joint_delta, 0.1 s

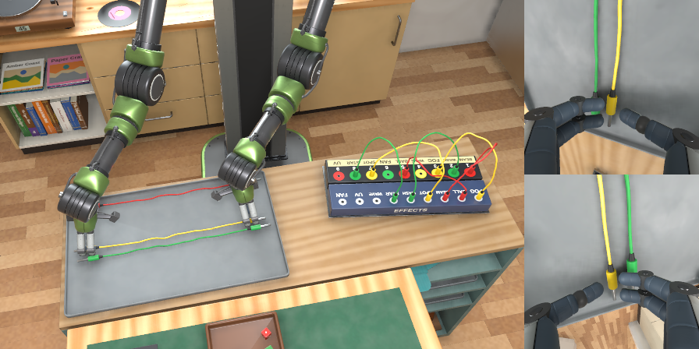R joints 26 33 50 -21 -102 -27, 580 -511 22, 24 -16 -96, 97 7 23, 19, tips 0 -19 130, 12 17 131, -12 17 131. L joints -34 30 55 11 -107 44, 536 -69 22, 26 15 -95, -96 -8 -28, 18, tips 0 18 129, 12 -17 130, -12 -16 130. Torso joints 636. Base. Camera 1294 -109 1269, -59 6 -81, 10 99 0

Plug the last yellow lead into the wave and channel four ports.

R494508466496509513499t500500500i500500500m500500500 L506539414525510487501t500500501i500500500m500500500 B500500500
